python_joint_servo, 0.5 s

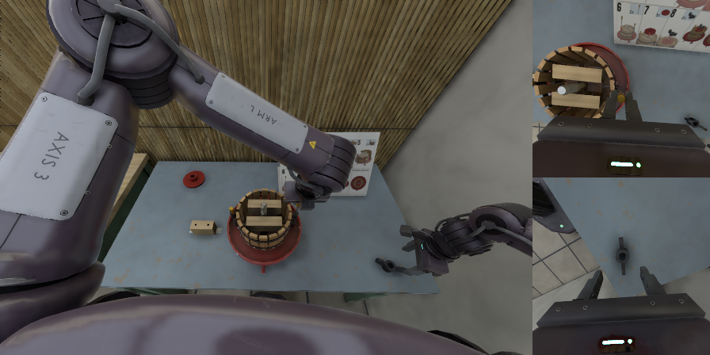R joints 100 93 -125 113 -67 -10 -145, 324 -432 121, 0 0 -100, 96 -29 0, 66. L joints 120 -7 -117 103 -61 7 -156, 429 -68 253, 30 4 -95, 11 -99 0, 14. Torso joints 808. Base. Camera 130 4 733, 62 7 -78, 10 -99 0
right.servo_j([1.753, 1.616, -2.184, 1.973, -1.168, -0.173, -2.527])
right.gripper.move(0.066)
left.servo_j([2.101, -0.117, -2.046, 1.795, -1.068, 0.122, -2.724])
left.gripper.move(0.014)
torso.move(0.808)
base.move(0.000, 0.000, 0.000)

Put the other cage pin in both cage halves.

left.servo_j([2.045, -0.142, -2.093, 1.777, -1.035, 0.069, -2.719])
left.gripper.move(0.000)
